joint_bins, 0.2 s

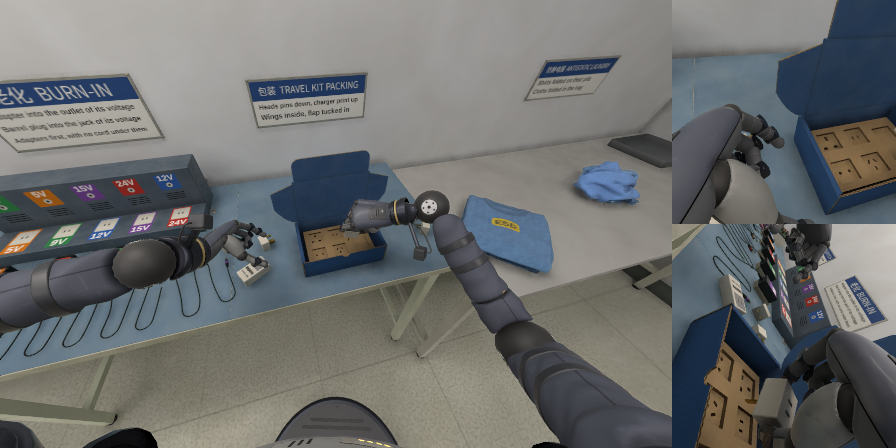R joints 35 23 -29 98 79 -67 -70, 555 -28 126, 41 38 -83, -17 92 34, 23, tips 15 18 124, 16 68 125, 6 45 62, -10 43 56, -22 42 51. L joints 64 80 -79 139 -145 43 -70, 455 185 169, 19 -64 -75, -96 -28 0, 51, tips 15 -2 124, 15 -91 126, 6 -44 74, -10 -40 66, -21 -39 60. Torso joints 725. Head 1 46. Camera 131 2 587, 70 2 -72, 3 -100 0

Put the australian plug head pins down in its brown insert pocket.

135 125 114 129 113 126 119 21 128 128 128 128 128 128 128 128 128 128 128 128 128 128 128 128 128 128 128 128 128 128 133 128 128 128 128 128 128 128 128 128 128 128 128 128 128 128 128 128 128
